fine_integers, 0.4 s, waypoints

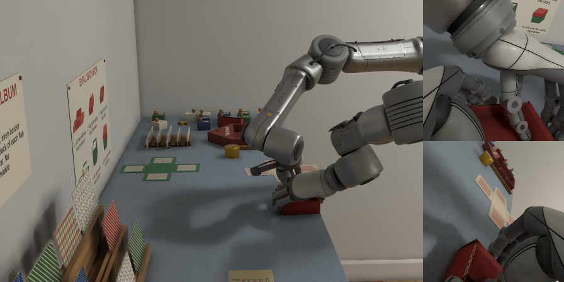R 563 -27 25, -30 -23 -93, 8 -97 22, 19, tips 16 33 135, 24 68 135, 7 69 136, -12 70 132. L 557 38 33, 7 -72 -69, -100 -9 0, 90, tips 10 3 134, 25 -102 136, 7 -104 136, -11 -104 131. Base. Camera 736 1537 591, 2 -97 -26, -100 -2 -3
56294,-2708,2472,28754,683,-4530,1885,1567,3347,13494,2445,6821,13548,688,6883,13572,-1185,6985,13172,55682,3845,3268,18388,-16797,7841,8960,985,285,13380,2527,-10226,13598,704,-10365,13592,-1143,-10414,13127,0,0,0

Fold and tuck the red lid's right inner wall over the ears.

56295,-2841,2465,28682,667,-4452,371,1563,3616,13425,2448,6623,13551,588,6634,13472,-1106,6611,13103,55695,3764,3274,18396,-16794,7823,9103,983,398,13379,2530,-10325,13593,698,-10474,13590,-1143,-10513,13127,2,3,0
